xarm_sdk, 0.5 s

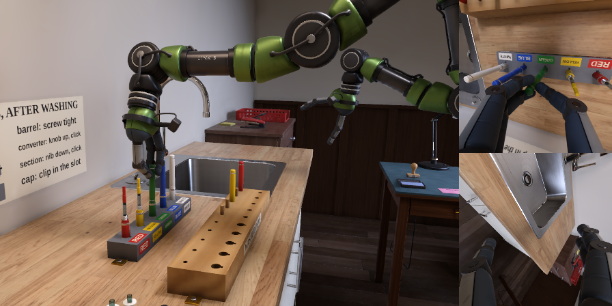R 393 -338 201, 67 -27 -70, 64 -26 72, 126, tips 0 -75 146, 12 74 147, -12 74 147. L 718 248 144, -1 -27 -96, 2 96 -27, 0, tips 0 9 144, 12 -10 147, -12 -6 145. Base. Camera 306 1034 365, 27 -94 -20, -96 -28 2
right.set_servo_cartesian([392.7, -338.3, 201.4, 134.1, -0.2, 67.9])
right.set_gripper_position(850)
right.move_thumb(0.0, -74.9, 145.6)
right.move_index(11.5, 73.7, 146.7)
right.move_middle(-11.5, 73.7, 146.7)
left.set_servo_cartesian([717.7, 248.3, 143.5, -164.2, -0.1, 178.8])
left.set_gripper_position(0)
left.move_thumb(0.0, 8.6, 144.4)
left.move_index(11.5, -9.9, 147.0)
left.move_middle(-11.5, -6.2, 145.3)
base.move(0.0, 0.0, 0.0)

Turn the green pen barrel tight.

right.set_servo_cartesian([392.8, -338.4, 201.4, 134.1, -0.3, 67.9])
right.move_index(11.5, 73.6, 146.8)
right.move_middle(-11.5, 73.6, 146.8)
left.set_servo_cartesian([721.7, 246.4, 143.3, -164.6, -0.3, 110.9])
left.move_thumb(0.0, -1.7, 139.9)
left.move_index(11.5, 0.7, 142.1)
left.move_middle(-11.5, 0.4, 142.3)
base.move(0.1, -0.1, 0.0)
